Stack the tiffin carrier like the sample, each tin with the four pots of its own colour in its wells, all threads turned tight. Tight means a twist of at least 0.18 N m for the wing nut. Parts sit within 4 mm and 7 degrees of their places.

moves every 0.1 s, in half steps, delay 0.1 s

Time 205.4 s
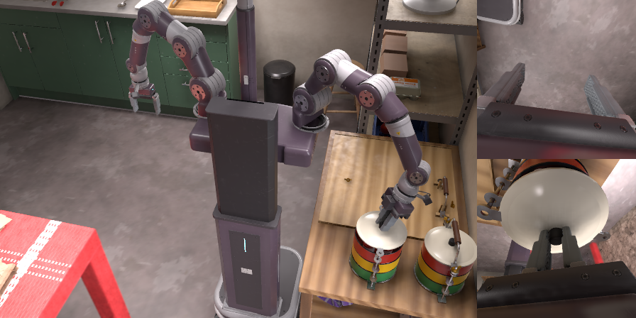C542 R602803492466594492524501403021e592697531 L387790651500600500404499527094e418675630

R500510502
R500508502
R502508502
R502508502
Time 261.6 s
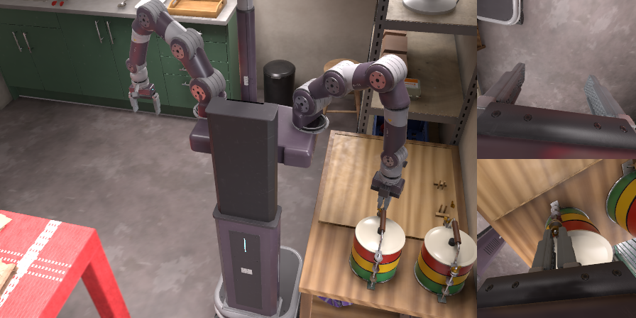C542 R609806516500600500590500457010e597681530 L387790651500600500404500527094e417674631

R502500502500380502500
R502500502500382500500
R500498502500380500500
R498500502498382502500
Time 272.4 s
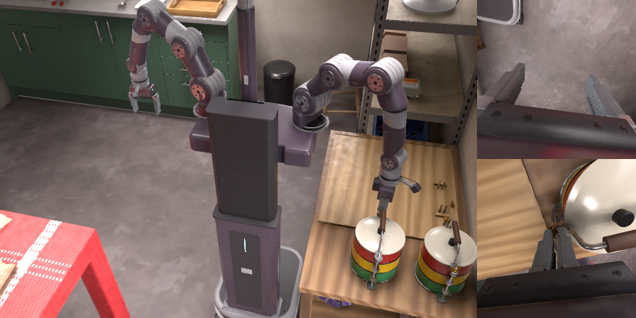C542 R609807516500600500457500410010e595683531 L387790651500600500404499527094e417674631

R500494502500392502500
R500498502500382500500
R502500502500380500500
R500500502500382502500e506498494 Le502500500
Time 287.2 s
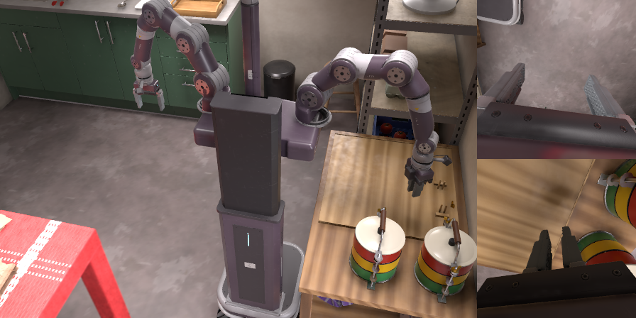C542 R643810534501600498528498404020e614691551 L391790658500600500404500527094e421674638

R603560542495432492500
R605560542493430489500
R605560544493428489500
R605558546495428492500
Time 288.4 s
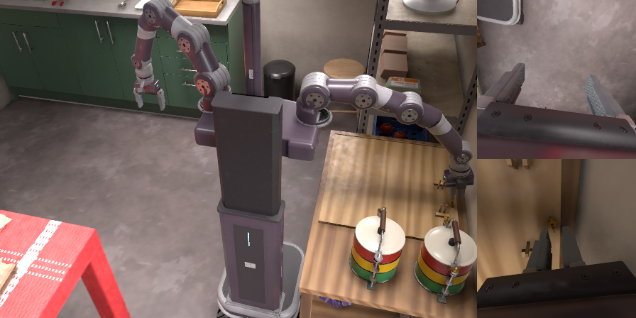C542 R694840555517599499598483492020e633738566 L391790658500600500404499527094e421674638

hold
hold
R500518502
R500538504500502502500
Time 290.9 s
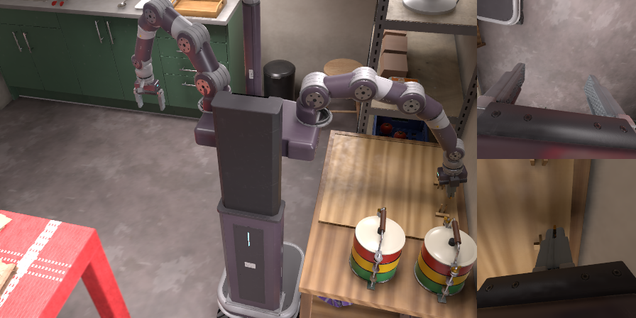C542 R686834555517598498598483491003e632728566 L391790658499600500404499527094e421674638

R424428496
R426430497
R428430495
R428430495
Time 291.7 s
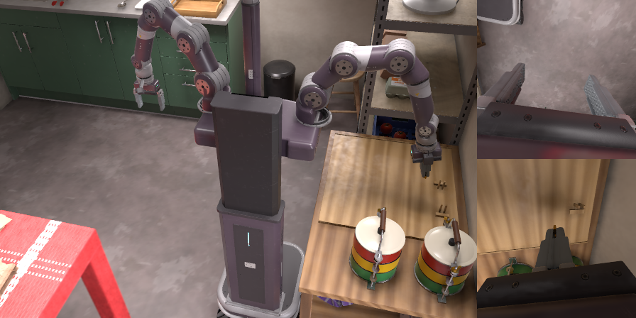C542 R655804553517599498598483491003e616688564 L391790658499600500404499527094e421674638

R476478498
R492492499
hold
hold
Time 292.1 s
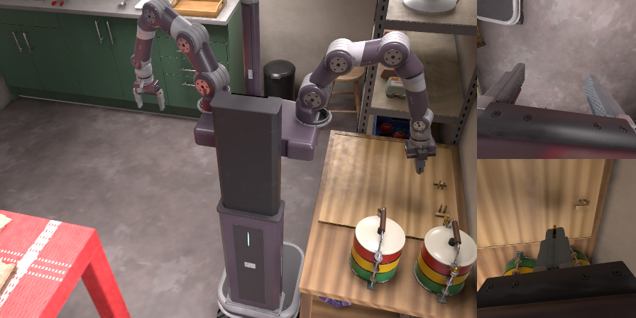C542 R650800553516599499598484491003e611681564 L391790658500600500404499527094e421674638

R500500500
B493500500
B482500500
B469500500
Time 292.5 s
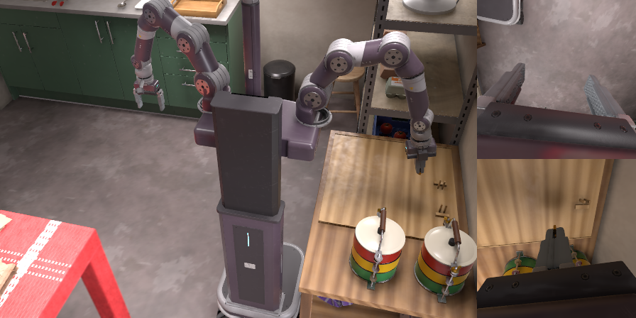C542 R650800551516599498598484491003e610682561 L391791656499600500404500527094e420674634

B459500500
B449500500
B442501499
B439501499
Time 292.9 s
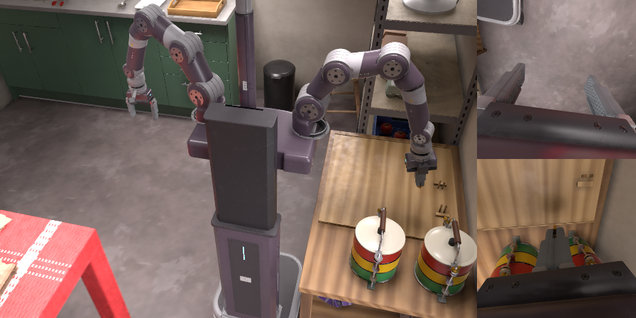C542 R645800533516599498598484490003e606682546 L385790637500600500404499527094e416674620

B438500500
B440500500
B446500500
B453500500
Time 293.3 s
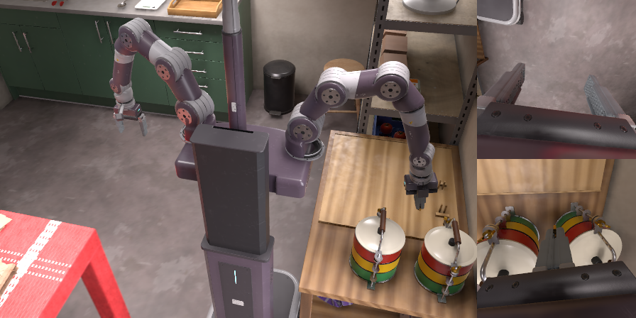C542 R637800507516599499598484490003e598682521 L378790612500600501404500527094e409674595

B462500500
B474501500
B486500500
hold
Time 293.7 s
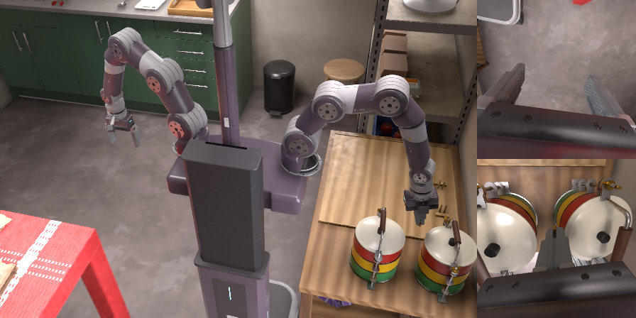C542 R633800492516599499598484490003e594682505 L374790597500600501404499527094e404674579

hold
hold
hold
hold
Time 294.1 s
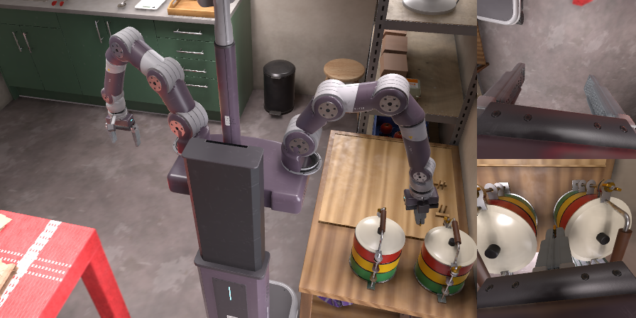C542 R633800494516599498598484490003e593682504 L374790599499600500404499527094e404674578

hold
hold
hold
R500494502
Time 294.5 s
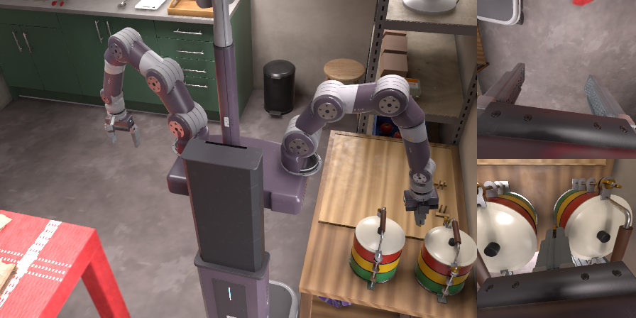C542 R633800493516599499598484490003e593682504 L374790598500600500404500527094e404674578

R498472500500494500500
R492452497500484502500
R481458491500460502500
R471478486498438504500
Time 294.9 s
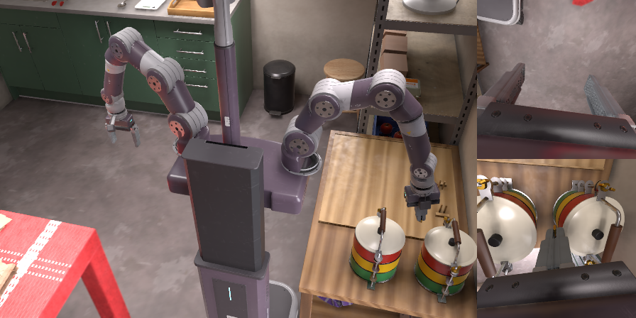C542 R631793492516599501599484505003e589676504 L374790598500600500404499527094e404674578

R467492484498428504500
R467496484498426504500
R469496484496426504500
R467496484496424504500
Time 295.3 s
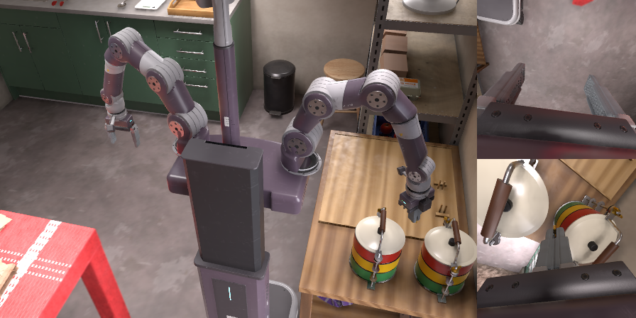C542 R625792489512599506585486550003e585676501 L374790598500600500404499527094e404674578

R465496483496424506500
R467496482496426504500
R467496482496426504500
R467496484496426504500
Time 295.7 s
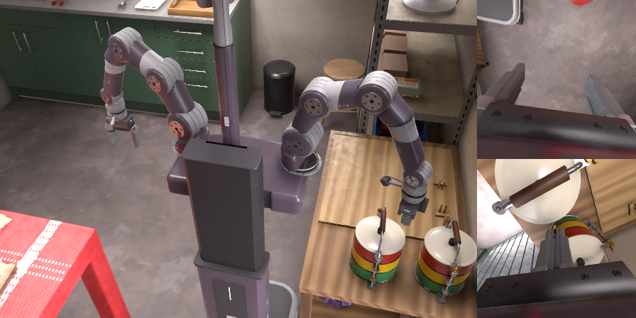C542 R617791485506599509545489589003e582675498 L374790598500600500404500527094e404674578

R467496484494426502500
R467496482494426502500
R467496482496426502500
R469496482496426500500
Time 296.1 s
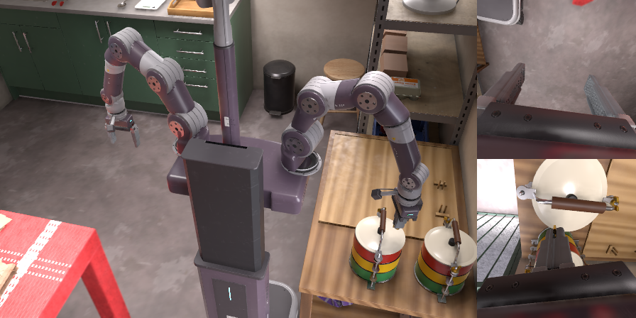C542 R610790481500600507491493599003e579674497 L374790598500600500404500527094e404674578

R469496482496428500500
R467494482494428500500
R469494482494426498500
R469496482496424498500
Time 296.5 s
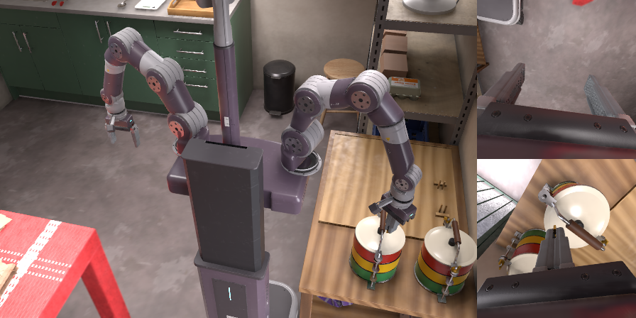C542 R602789477498600503434496575003e574672496 L374790598500600500404499527094e404674578

R469498482496426500500
R471504480496426498500
R471520482498428498500
R473538484498434498500
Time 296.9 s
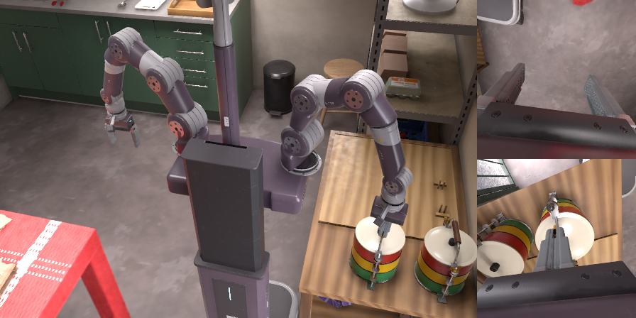C542 R596791473499600501404499529003e571672494 L374790598500600500404500527094e404674578

R483550489496456498500
R494550496496480500500
R498532500498494500500
hold
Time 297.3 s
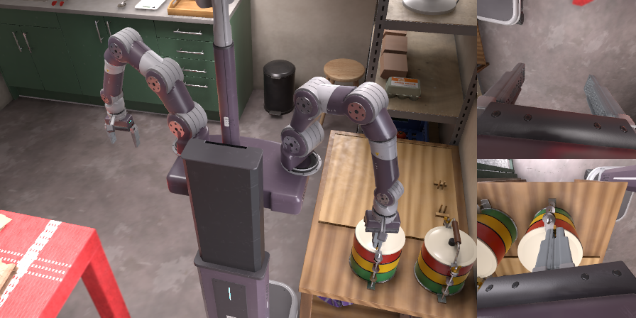C542 R593800471500600500400500508003e574678489 L374790598500600500404500527094e404674578

R500500502500500500500
hold
R504500500
R513504493
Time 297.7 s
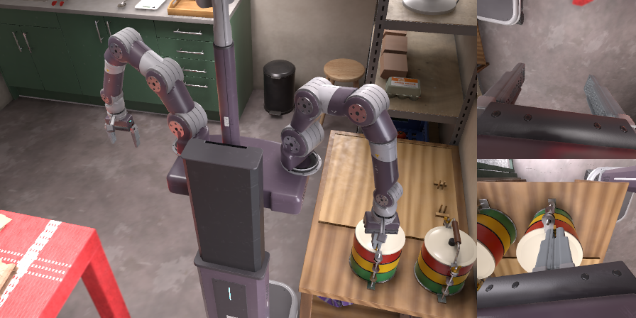C542 R593800471500600500400500508003e574678489 L374790598500600500404500527094e404674578

R521510487500498500500
R517516489
R508518495
R504512498
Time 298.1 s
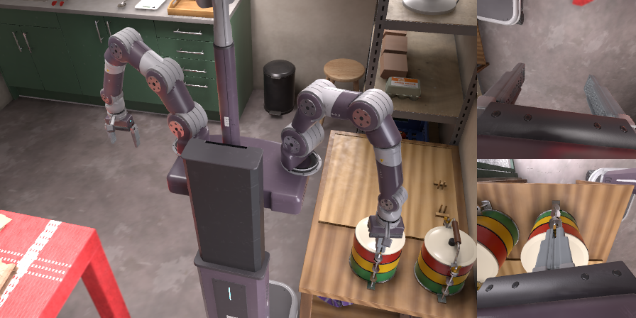C542 R596804469500600500400500507003e577682487 L374790598500600500404500527094e404674578

hold
hold
hold
R500502502
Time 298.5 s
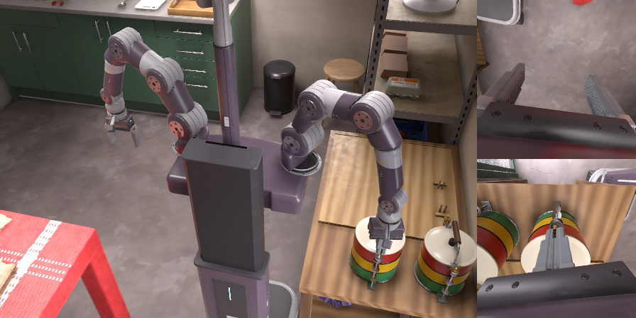C542 R596804469500600500400500508003e577682487 L374790598500600500404500527094e404674578

R500504500
R502506500
R502504502
R500502504
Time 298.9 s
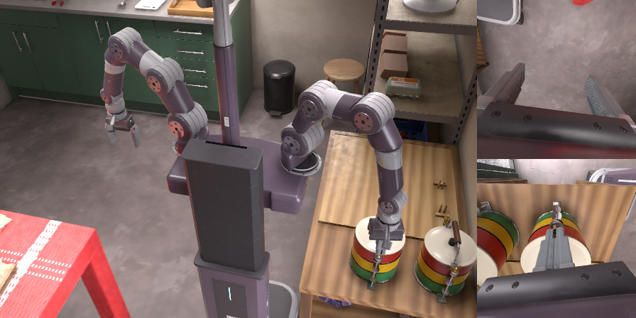C542 R596805469500600500400500508003e578683486 L374790598500600500404500527094e404674578

R498500504
R498500502
R498500500
R500500498
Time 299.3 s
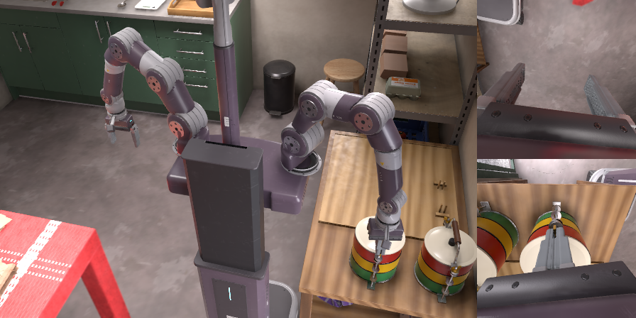C542 R596805469500600500400500507003e578683486 L374790598500600500404500527094e404674578

R502500500
R502502500
R500506502
R500508502
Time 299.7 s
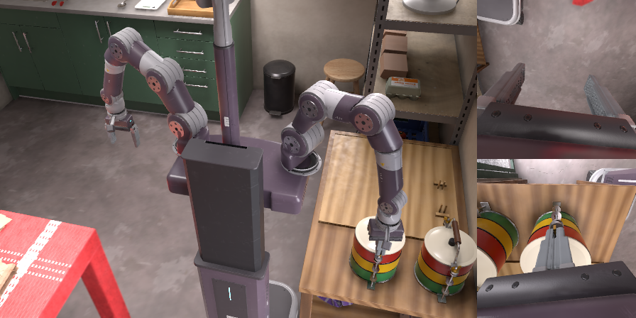C542 R596806469500600500400500508003e578683486 L374790598500600500404500527094e404674578

R500508502
R500506502
hold
hold
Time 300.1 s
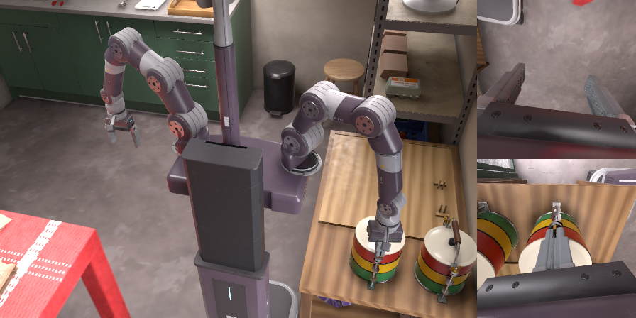C542 R596808469500600500400500508003e579685486 L374790598500600500404500527094e404674578

hold
R500498500500500500510
R500498500500500500507
hold
hold
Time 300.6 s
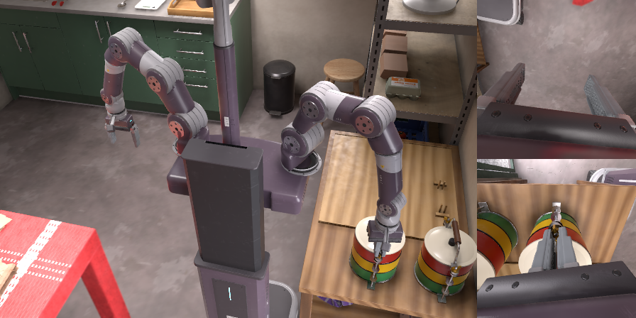C542 R596807469500600500400500508010e578685486 L374790598500600500404500527094e404674578

R502502500
R502506500
R502506500500522500500
R502502500500560500500
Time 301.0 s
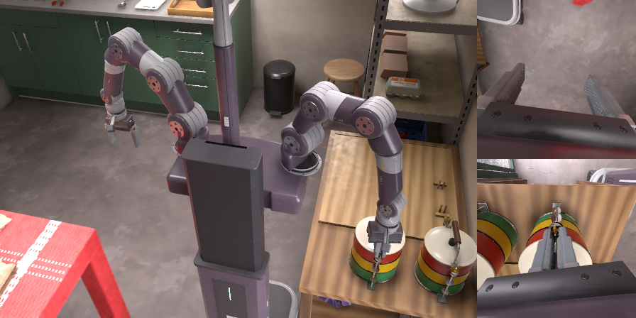C542 R596808469500600500401500514010e579685485 L374790598500600500404500527094e404674578

R500500502500590500500
R500500502500606498500
R500500502500612498497
R500500502502614500509
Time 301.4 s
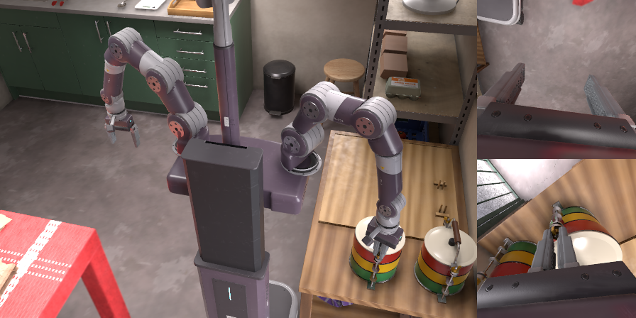C542 R596809469501600500429501570011e579686485 L374790598500600500404500527094e404674578

R502500502502616500500
R502498500502616500500
R500498500500618500500
R500500500500614500500
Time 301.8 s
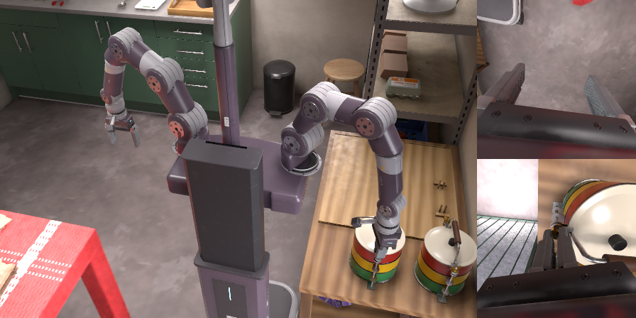C542 R596809469500600500509500600010e579686485 L374790598500600500404500527094e404674578

R502500500500614498500
R502500500500616498500
R500500500500616500500
R500500500502616500500
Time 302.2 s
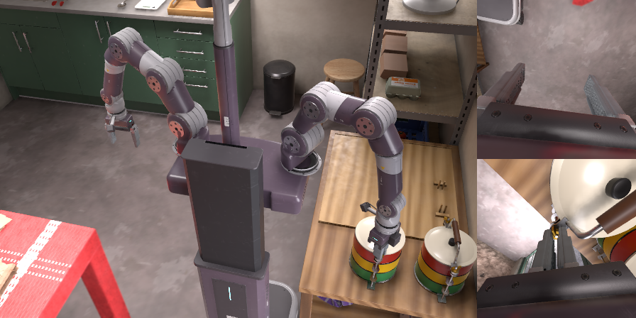C542 R596809469500600500581500559010e579686485 L374790598500600500404500527094e404674578

R500500500502616498500
R500500500500616498500
R500498500500614500500
R500498502500614500500
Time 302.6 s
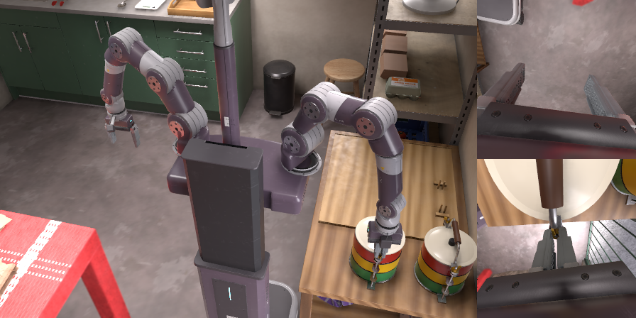C542 R596809469500600500594500466010e579686485 L374790598500600500404500527094e404674578

R500500502500616500500
R500500502502614500500
R502500502502616498500
R502500502500614498500
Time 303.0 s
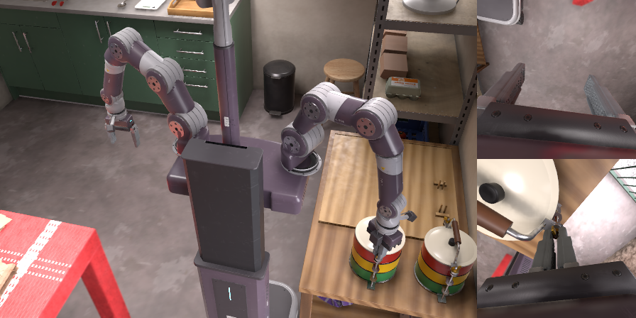C542 R596809469500600501534501406010e579686484 L374790598500600500404500527094e404674578

R500496500500616500500
R500488500500616500500
R502486500500564500500
R502486500500472500500
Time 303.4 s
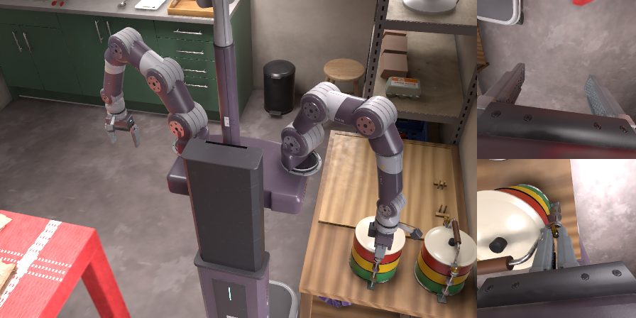C542 R596807469500600500464500407010e579685485 L374790598500600500404500527094e404674578

R500492502498406500500
R500496502498384502500
R500498502500382502500
R502500500500380500500
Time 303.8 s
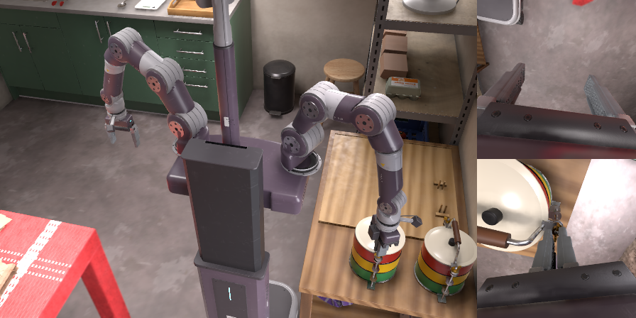C542 R596806469500600500540500408010e578683486 L374790598500600500404500527094e404674578

R500500500500380500500
R500500500500380502500
R500500502498380502500
R502500502498380500500e496502506 Le498500500
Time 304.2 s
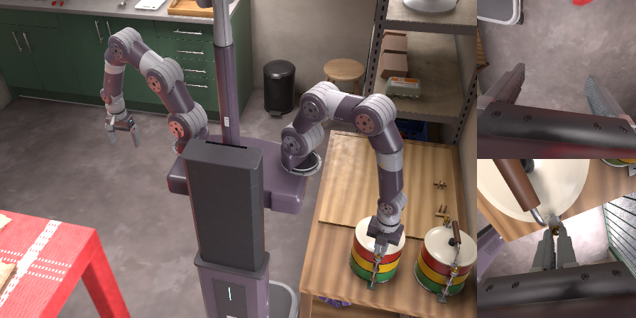C542 R596806469500600500593500463010e578683485 L374790598500600500404500527094e404674578

R502498502500382500500
R500498500500382500500
R498500500500382502500
R500500502500380502500
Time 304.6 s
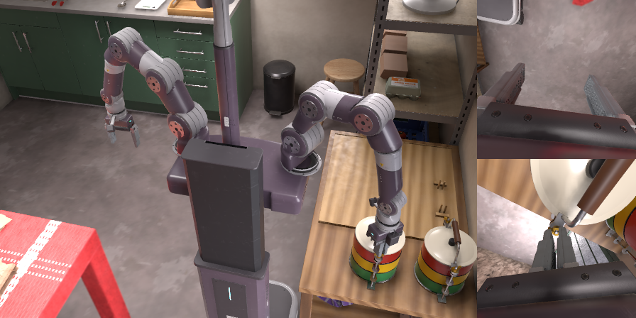C542 R596806469501600500587500550010e578683486 L374790598500600500404500527094e404674578

R502502502500382500500
R502510502498380500500
R500510500498408500500
R500506500500454500500
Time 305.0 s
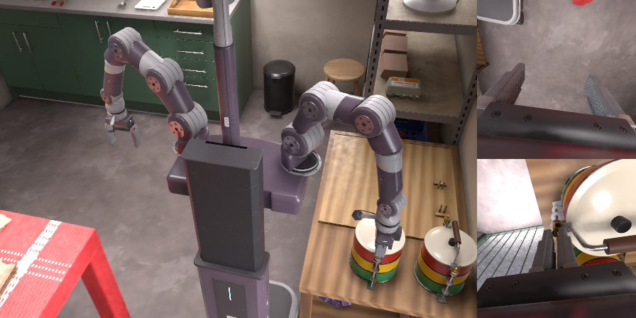C542 R596808469500600500512500599010e578685485 L374790598500600500404500527094e404674578

hold
hold
hold
R502502502500540500500
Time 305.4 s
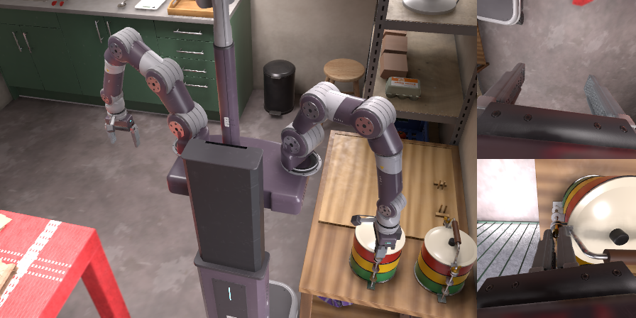C542 R596808469500600501506499600010e578685485 L374790598500600500404500527094e404674578

R502506502500582500500
R500504500500600500500
R500500500500604500500
R500500500500606500500
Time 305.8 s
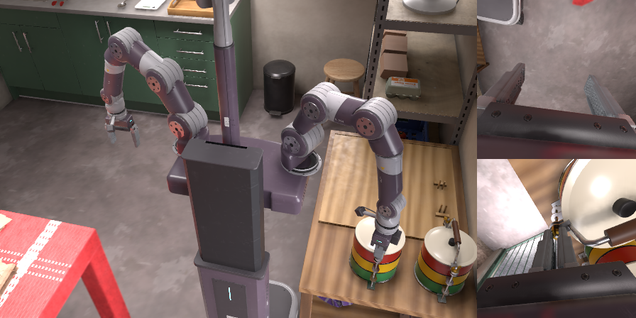C542 R596809469500600500561500579010e579686485 L374790598500600500404500527094e404674578

R500500500500606500500
R500500500500606500500
R500500500502606498500
R500500500502606498500
